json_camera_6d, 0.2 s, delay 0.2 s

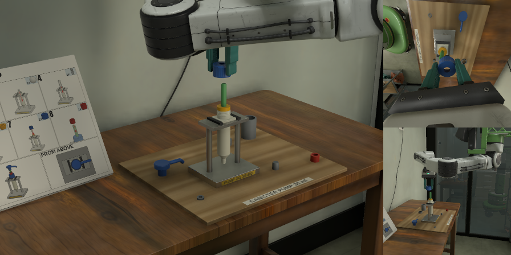R 68 -135 1418, 2 93 37, -76 -23 61, 39. Base. Camera 663, -1 -93 -37
{"arm": {"position": [0.068, -0.135, 1.418], "rotation": [-0.649, 0.293, -0.702, -0.761, -0.230, 0.607], "gripper": 0.039}, "base": [0.000, 0.000, 0.000]}

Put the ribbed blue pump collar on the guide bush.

{"arm": {"position": [0.071, -0.128, 1.404], "rotation": [-0.430, 0.342, -0.835, -0.903, -0.148, 0.404], "gripper": 0.029}, "base": [0.000, 0.000, 0.000]}
